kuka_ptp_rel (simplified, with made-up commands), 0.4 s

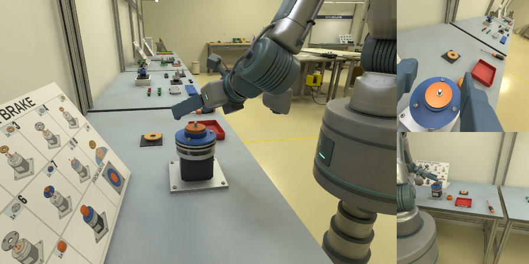R joints -46 39 108 -69 68 -39, 538 211 195, 56 -66 -50, -74 -67 6, 76. Torso joints 244. Base. Camera 437 813 376, 18 -91 -38, -98 -19 0

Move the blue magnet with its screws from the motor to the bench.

PTP_REL {A1 -0.10, A2 1.94, A3 -0.31, A4 -0.54, A5 -0.52, A6 1.65}
